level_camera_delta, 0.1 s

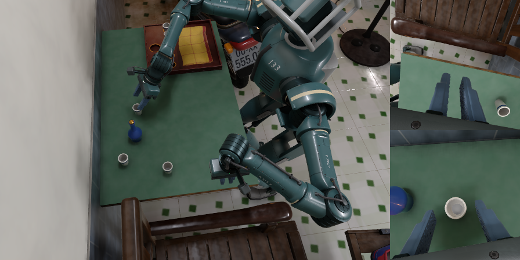R -214 985 725, -50 85 -16, -34 -2 94, 58. L 107 897 355, 0 100 -1, -99 0 -14, 16. Base. Camera 1067, 1 86 51, 100 -1 0

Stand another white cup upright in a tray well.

R498503500 B500500500
